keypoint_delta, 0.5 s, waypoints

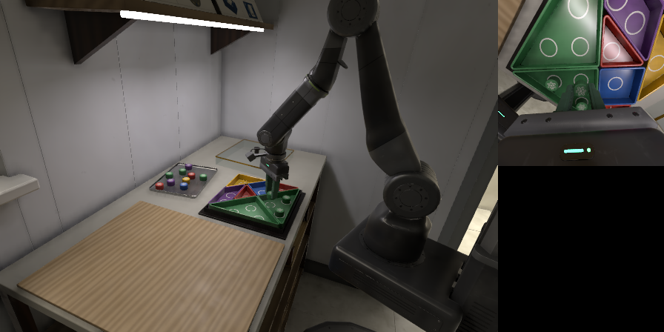R 104 485 839, 0 100 0, -44 0 90, 29. Base. Camera 548, 2 42 91, 100 -6 0

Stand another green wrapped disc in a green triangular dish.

R500528500498500504502500495 B500500500
